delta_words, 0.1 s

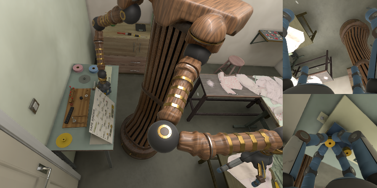R -253 1289 962, 0 100 0, 11 0 99, 21, tips 0 -21 179, 21 -1 179, 0 20 179, -20 0 179. L 536 737 193, 0 100 0, -91 0 -42, 195, tips 0 110 179, 110 0 179, 0 -110 179, -110 0 179. Base. Camera 1339, 8 79 60, 100 -10 0

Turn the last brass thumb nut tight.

R down 1 cw 5 close 17t500506496i491501494m500491494r510500494 L left 1 near 1 tipaway 0 B500500500
